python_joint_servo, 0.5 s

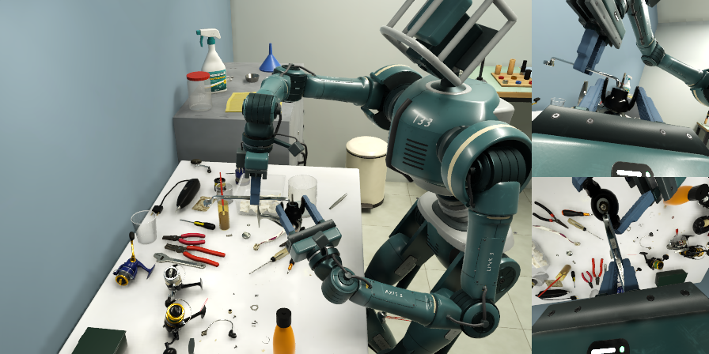R joints 102 3 -87 69 -84 94 -98, 508 47 1031, 10 4 -99, 26 96 6, 11. L joints 6 18 -9 108 -53 56 -76, 426 71 1008, 22 -88 43, -97 -20 9, 56. Torso joints 353. Base. Camera 691 967 1609, -19 -85 -49, -97 23 -2
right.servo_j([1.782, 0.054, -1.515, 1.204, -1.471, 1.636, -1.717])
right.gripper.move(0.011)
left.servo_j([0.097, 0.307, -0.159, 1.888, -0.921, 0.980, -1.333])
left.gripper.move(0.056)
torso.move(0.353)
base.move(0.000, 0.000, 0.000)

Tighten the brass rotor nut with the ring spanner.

right.servo_j([1.816, 0.072, -1.539, 1.325, -1.546, 1.599, -1.645])
right.gripper.move(0.000)
left.servo_j([0.096, 0.306, -0.158, 1.889, -0.921, 0.979, -1.334])
left.gripper.move(0.046)
